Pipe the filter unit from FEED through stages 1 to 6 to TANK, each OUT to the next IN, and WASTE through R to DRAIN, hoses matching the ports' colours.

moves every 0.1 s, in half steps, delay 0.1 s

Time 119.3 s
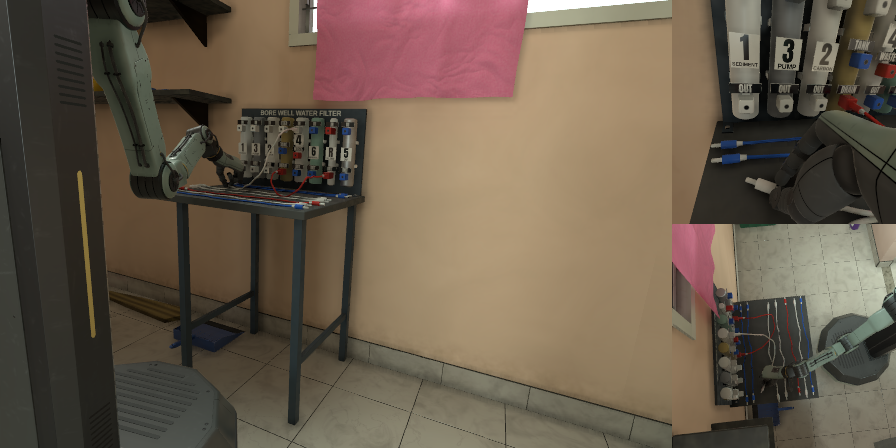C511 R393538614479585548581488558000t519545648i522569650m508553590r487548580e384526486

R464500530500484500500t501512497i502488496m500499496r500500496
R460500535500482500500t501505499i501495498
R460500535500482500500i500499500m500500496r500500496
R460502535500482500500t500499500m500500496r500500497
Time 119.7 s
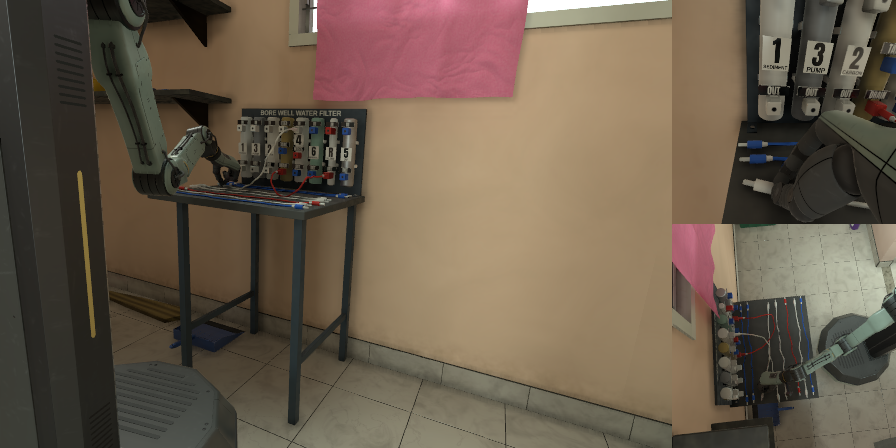C511 R384538621473585544573488568000t520550647i522564648m508552585r487549576e383523491

R458502536500482500500t500498501i500502501m500500496r500500497
R458502536500482500500m500501497r500501498
R461504532501482502500i500501500m500501499
R469506527503486501500t500501500
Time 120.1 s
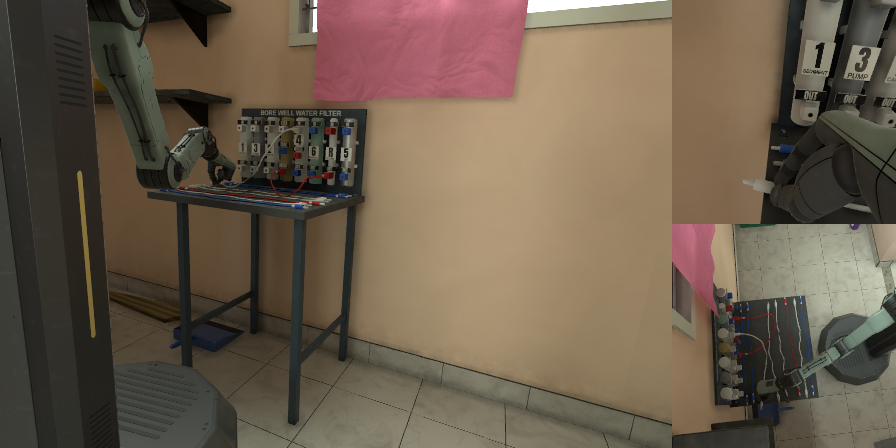C511 R375539628467585540563488577000t520547648i522565649m508553581r487549572e382520497

R479508519502490499500m500500501r500500501
R485508513500492500500t499494501i499504501m500500505r500499507
R490506510
hold
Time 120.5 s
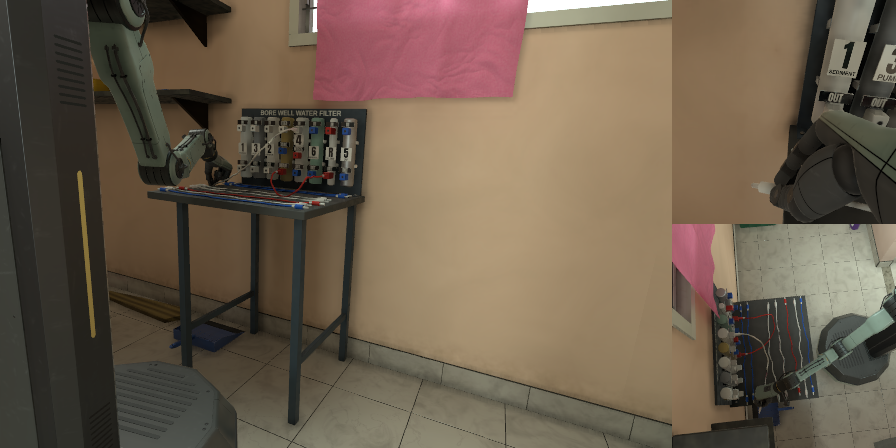C511 R371540632465585538558488580000t519544649i522568650m508553585r487548578e382518500

Rt500499500m500500503r500500502
R500500500
Rm500500502
R500500500m500500502
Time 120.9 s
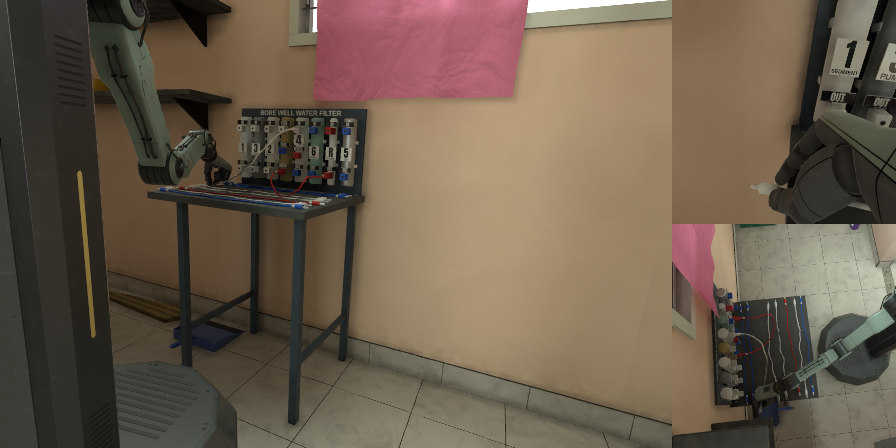C511 R371540632465585539558488580000t519543649i522569650m508553588r487548580e381518500

hold
hold
hold
hold
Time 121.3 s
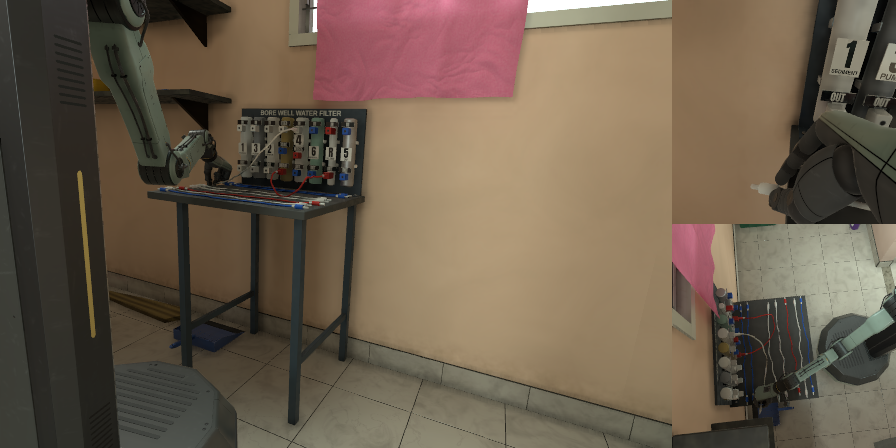C511 R371540632465585539558488580000t519543649i522569650m508553590r487548580e381518500

Rt501498500i500502500
R498498501499500498500t500494500i499505500
R494498506490504487500t500493500i499507500
R487500510481508479500
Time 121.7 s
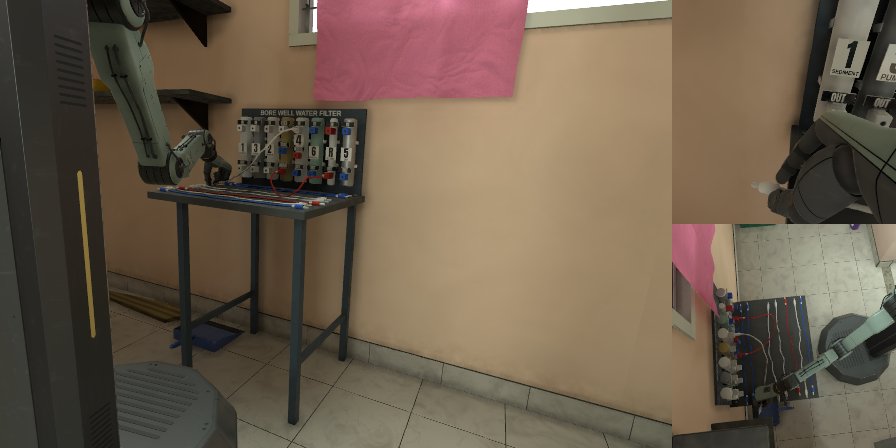C511 R371540632468588536559488580006t519538649i521574650m508553590r487548580e380517502

R483498514478512474500
R485500513477512472500
R489508509480510473500
R493516504483510478500
